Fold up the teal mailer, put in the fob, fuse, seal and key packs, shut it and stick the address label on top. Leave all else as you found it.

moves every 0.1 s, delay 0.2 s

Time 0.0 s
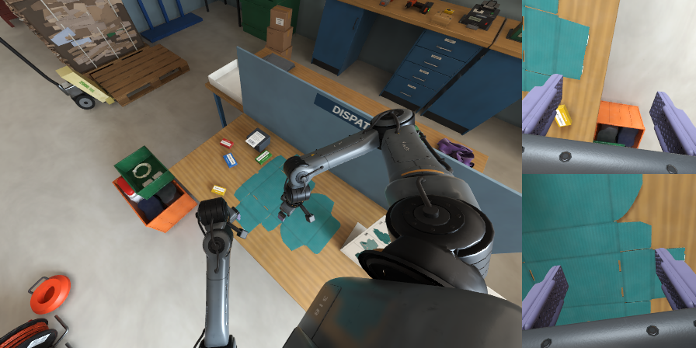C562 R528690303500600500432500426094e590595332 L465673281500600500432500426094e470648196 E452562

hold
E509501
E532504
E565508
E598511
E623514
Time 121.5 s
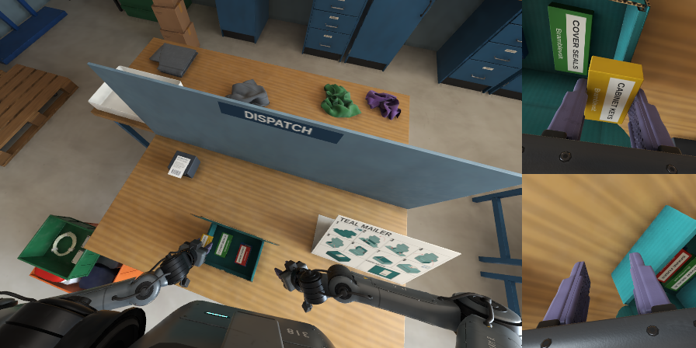C569 R518702223468594511414476455044e619618205 L440703245511594532405500531044e356606207 E510569

L512540498501501500500
L500537500
L498528499
L500515499e502503504
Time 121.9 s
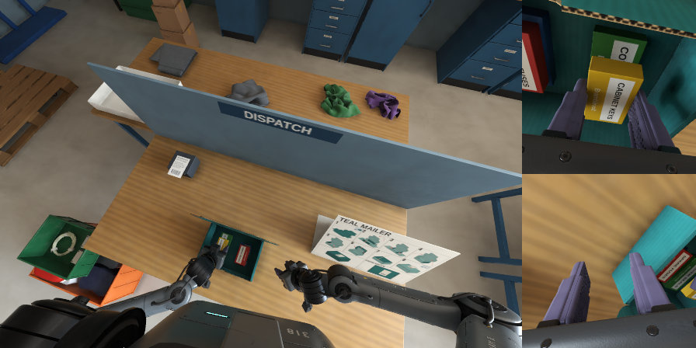C569 R519702223468594511414476455044e618618205 L452716243510594533405500531044e372625197 E510569

hold
hold
hold
hold
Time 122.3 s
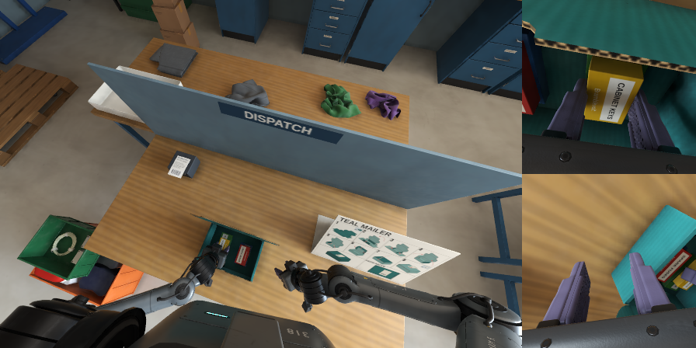C569 R518702223468594511414476455044e619618205 L452724242511594533405500532044e374627198 E510569

hold
L499500500500500500515
hold
L500500500
hold
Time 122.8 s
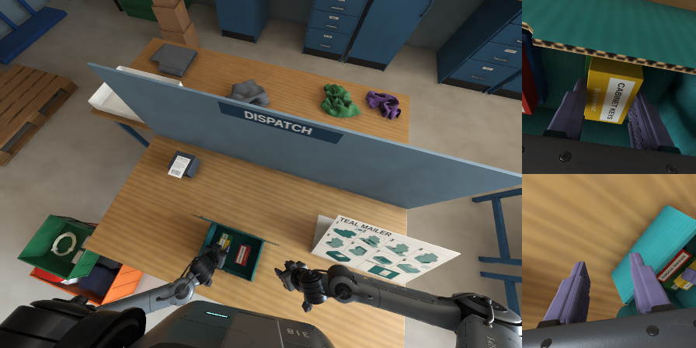C569 R518702223468594511414476455044e619618205 L451724242511594532405500532044e374627198 E510569

hold
hold
L500494500
L500483500
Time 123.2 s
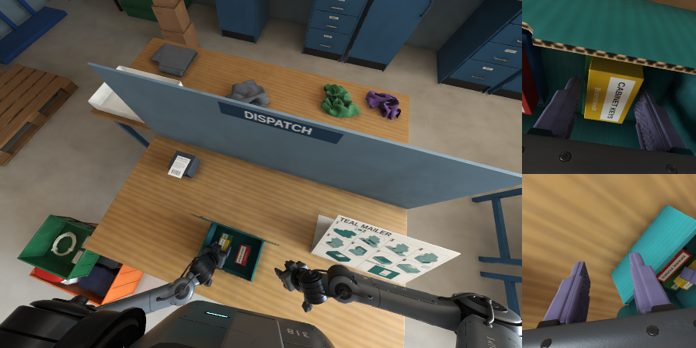C569 R518702223468594511414476455044e619618205 L452724242511594532405500532059e374627198 E510569

L499467498
L498451496
L490448497499504499500
L479457500498510498500
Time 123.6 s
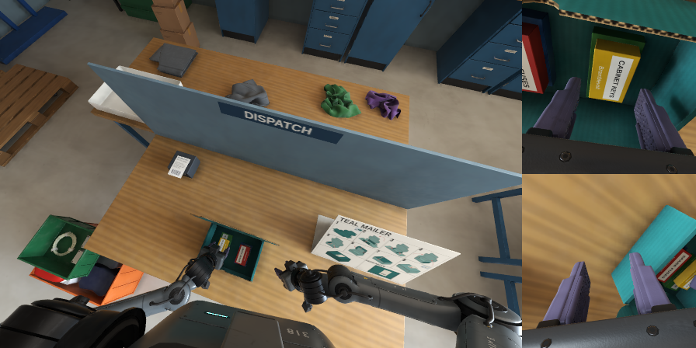C569 R518702223468594511414476455044e619618205 L451713242511594532405500532059e371625198 E510569

L470468505498516498500
L467479507498520497500
L465487506496521496500
L461490506495522496500
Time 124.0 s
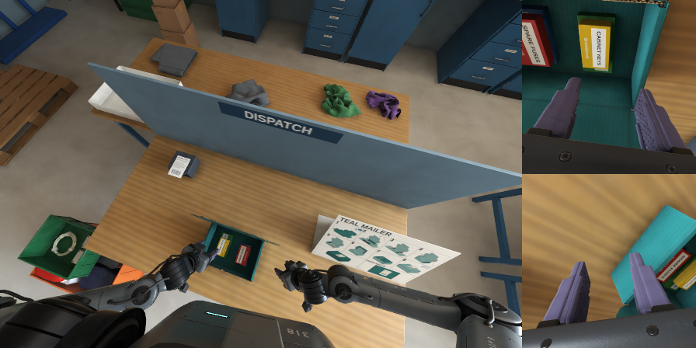C569 R518702223468594511414476455044e619618205 L442696243519594528412503548059e356606208 E510569

L455489508495525496500
L453488508495526496500
L457488508495524496500
L467491506496518497500
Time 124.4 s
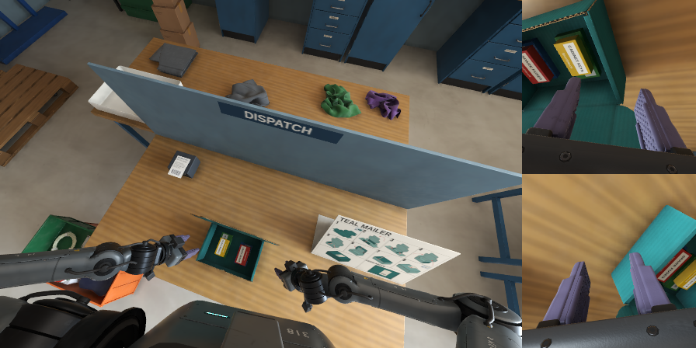C569 R518702223468594511414476455044e619618205 L424691246532594513435512575059e348574233 E510569

L483496503498509498500
hold
hold
hold
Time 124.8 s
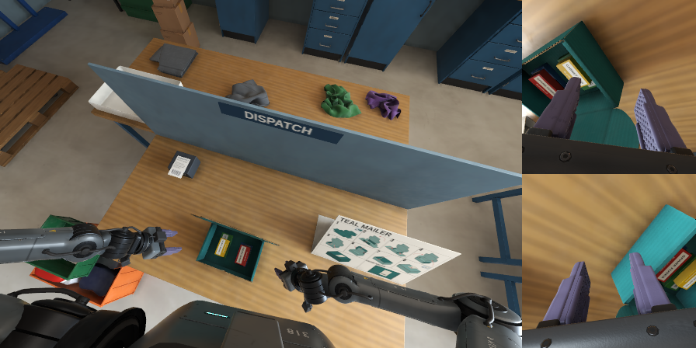C569 R518702223468594511414476455044e619618205 L413687248537593501453517587059e351556243 E510569

B498500500
B492501499
B482502497
B472503496
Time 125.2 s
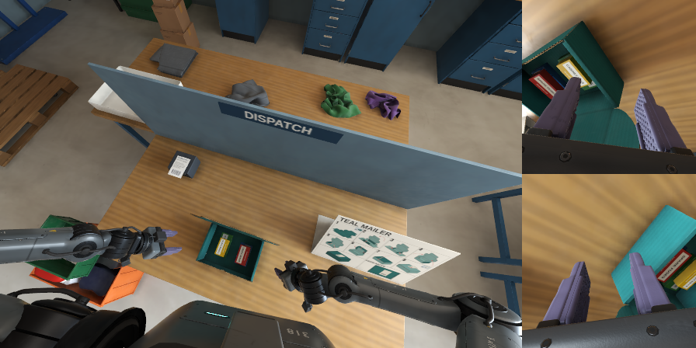C569 R518702223468594511414476455044e619618205 L413688248537593501453517586059e351556243 E510569

B462504494
B454504493
B447505492
B441506491
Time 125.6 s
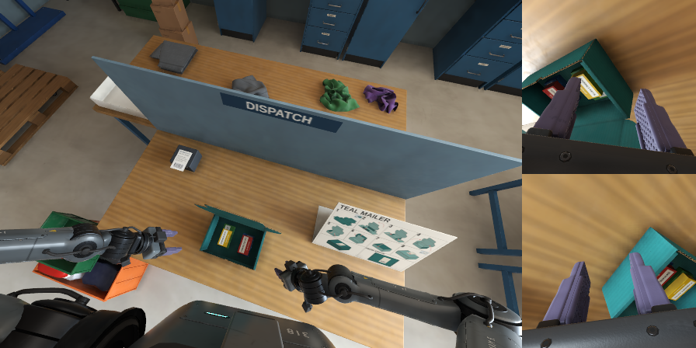C569 R518702223468594511414476455044e619618208 L413688248537593501453517586059e352556245 E510569

B437507490
B434507490
B434507490
B435507490
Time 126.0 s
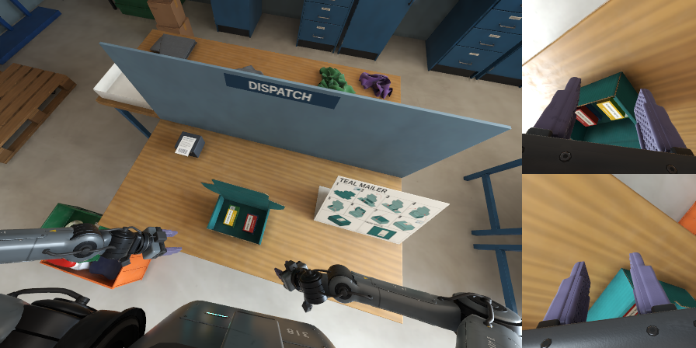C569 R518702223468594511414476455044e619618205 L413688248537593501453518586059e351556243 E510569

L500499501 B437506490
B441506490
B447505491
B454505493
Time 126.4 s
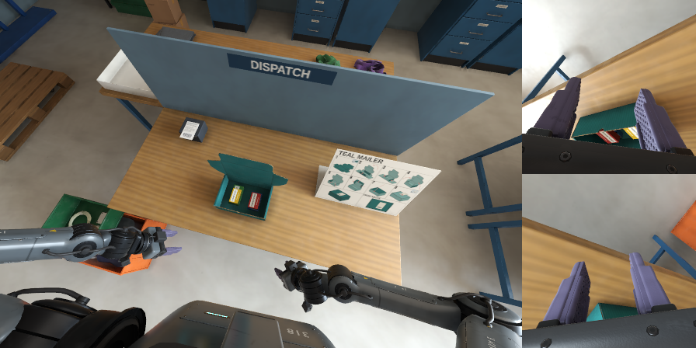C569 R518702222468594511414476455044e619618209 L413687248537593501453517586059e352556246 E510569

B462504495
B471503496
B481502497
B492501498
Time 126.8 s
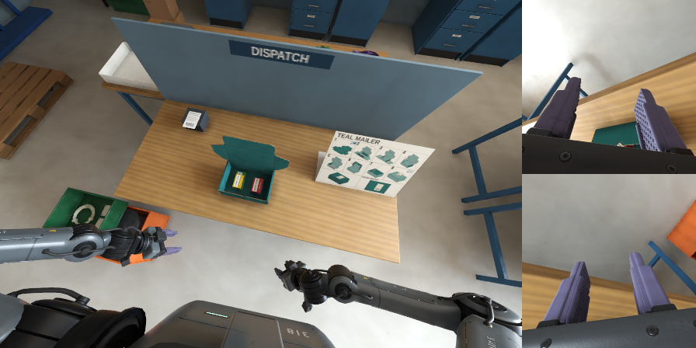C569 R518702222468594511414476455044e619618207 L413687248537593501453518586059e352556244 E510569

hold
hold
hold
hold
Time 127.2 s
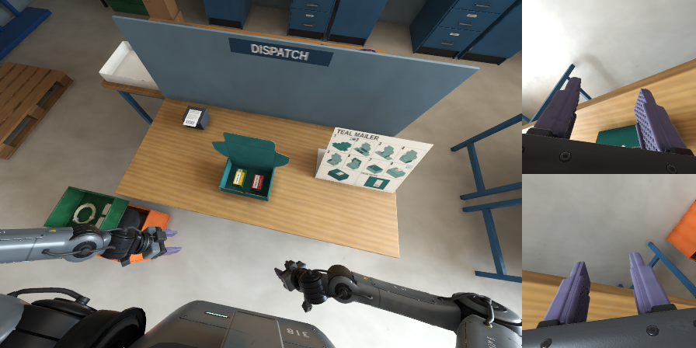C569 R518702223468594511414476455044e619618205 L413687248537593502453517586059e351556243 E510569

hold
hold
R504492525502494500496 L504495525501505499481
R508483550505488501500 L509490550503510498500
R510479564506487501500 L510488563504512498500
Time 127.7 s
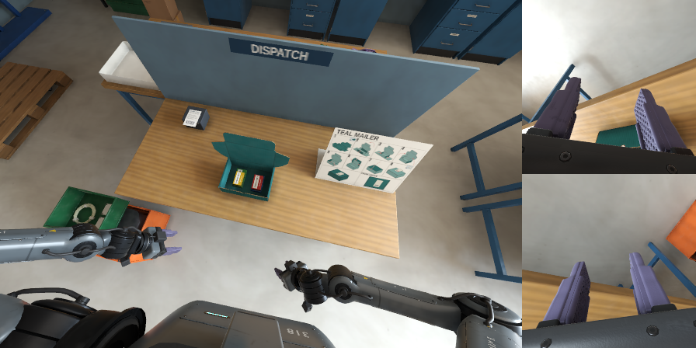C569 R518702223468594511414476455044e619618205 L413687248537593501453517586059e351556243 E510569

R510480558505487500500e500484534 L510489557503512498500
R508483549505488500500e499485530 L508491549503510499500
R507485544505490500500 L506492544503508499500e498565477
R507486541504491500500 L506492541502508499500e506569486
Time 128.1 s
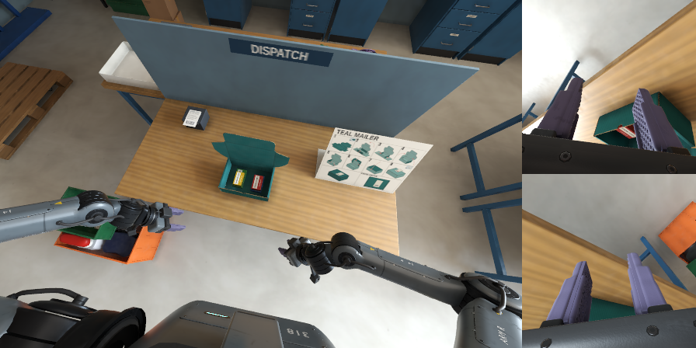C569 R522696243465593512423479440040e619613218 L417683268540592500466515593055e350563240 E510569

R506485543504490501500 L508491542502509499500
R506484547504489501500 L509491545502510499500
R508483550505488500500 L509491549503511498500
R509482554506488500500 L510490554503511498500
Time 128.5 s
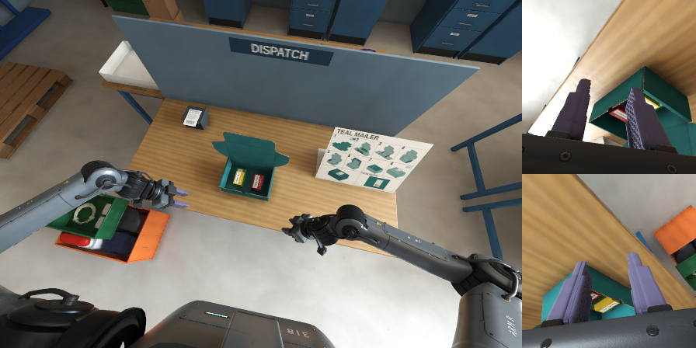C569 R525688265462592513435483426040e619607227 L420679290542591498481511597040e352591235 E510569

R508481555505488501500 L510489555503511499500
R508481553505488501500e491485525 L510490554503511499500e530504550
R508482552505488501500e489484525 L509490552503511499500e527488551
R508482552505487500500e486485526 L508489553503511498500e529479551
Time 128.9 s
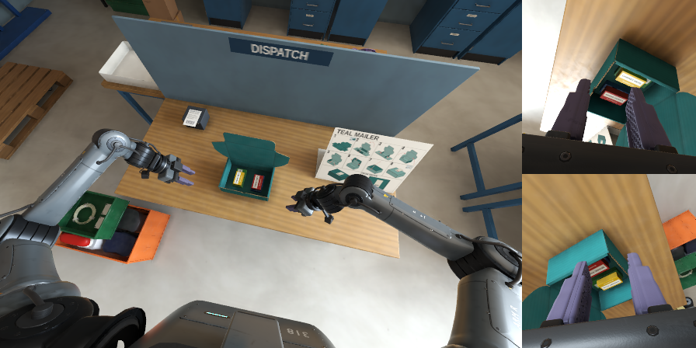C569 R529680288459590512450489414040e616603237 L424674313544590494498507600040e364605251 E510569

R507482554505487500500e482485529 L510490555504511499500e534474552
R506483556505488498500 L513491555504510502500e543472552
R501488553503489493500 L517493550504509508500e550471548
R493497543497494483500 L521499536504505518500e546475537
